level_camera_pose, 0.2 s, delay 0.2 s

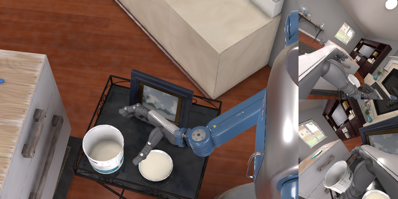R -127 1583 836, -89 39 -23, -25 -1 97, 136, tips 22 -36 163, 30 168 163, 6 170 164, -18 170 159, -40 166 131. L -103 1421 478, 0 17 98, 96 26 -5, 136, tips 21 15 175, 30 -148 177, 6 -149 178, -18 -150 173, -40 -147 146. Camera 2186, -3 85 53, 100 3 0
R468896459411539477475499597136t500500500i500500500m500500500r500500500l500500500 L474855370500517598596526495136t500500500i500500500m500500500r500500500l500500500

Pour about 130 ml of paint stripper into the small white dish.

R474877461410538477475499597136m500499500
